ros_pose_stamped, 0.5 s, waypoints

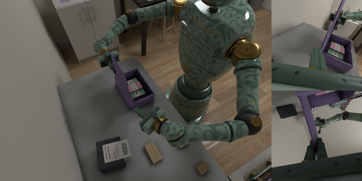R 624 -58 160, -1 100 0, -100 -1 -1, 8. L 633 197 142, 31 -89 -32, -95 -32 -2, 0. Base. Camera 781 512 799, -24 -52 -82, -89 46 -3
right_pose: {position: {x: 0.6239, y: -0.0584, z: 0.1601}, orientation: {x: -0.506, y: 0.494, z: 0.502, w: 0.498}}
right_gripper: {position: 0.0078}
left_pose: {position: {x: 0.6334, y: 0.1973, z: 0.1421}, orientation: {x: 0.657, y: -0.477, z: 0.480, w: 0.332}}
left_gripper: {position: 0.0000}
base: {forward: 0.0000, left: 0.0000, turn_left: 0.000}

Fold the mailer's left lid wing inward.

right_pose: {position: {x: 0.6239, y: -0.0585, z: 0.1602}, orientation: {x: -0.505, y: 0.495, z: 0.502, w: 0.498}}
right_gripper: {position: 0.0000}
left_pose: {position: {x: 0.6478, y: 0.1514, z: 0.1432}, orientation: {x: 0.655, y: -0.471, z: 0.486, w: 0.335}}
base: {forward: 0.0001, left: 0.0001, turn_left: 0.000}
